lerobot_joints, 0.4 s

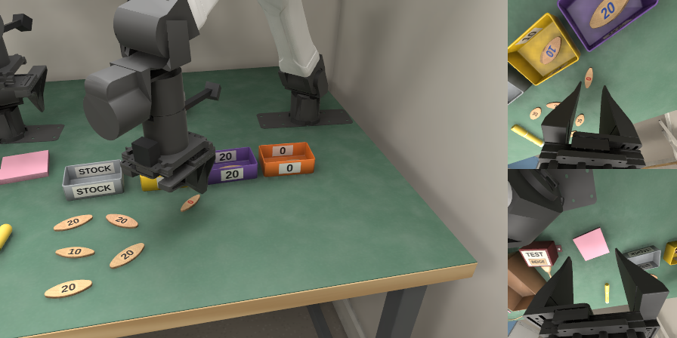R joints 26 -24 126 78 89 26, 163 -227 108, -1 1 -100, 0 100 1, 75. L joints 42 32 81 67 90 2, 329 59 43, 0 1 -100, 64 77 1, 37. Camera 882 70 432, -82 12 -55, 14 99 1
{"right_j1.pos": 25.7, "right_j2.pos": -23.7, "right_j3.pos": 126.4, "right_j4.pos": 77.7, "right_j5.pos": 89.2, "right_j6.pos": 25.6, "right_grip.pos": 100, "left_j1.pos": 41.8, "left_j2.pos": 31.9, "left_j3.pos": 81.5, "left_j4.pos": 67.2, "left_j5.pos": 90.4, "left_j6.pos": 2.3, "left_grip.pos": 49}

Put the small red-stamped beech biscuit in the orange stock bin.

{"right_j1.pos": 25.7, "right_j2.pos": -23.8, "right_j3.pos": 126.4, "right_j4.pos": 77.7, "right_j5.pos": 89.2, "right_j6.pos": 25.6, "right_grip.pos": 100, "left_j1.pos": 41.8, "left_j2.pos": 33.0, "left_j3.pos": 83.3, "left_j4.pos": 64.1, "left_j5.pos": 90.4, "left_j6.pos": 2.8, "left_grip.pos": 49}
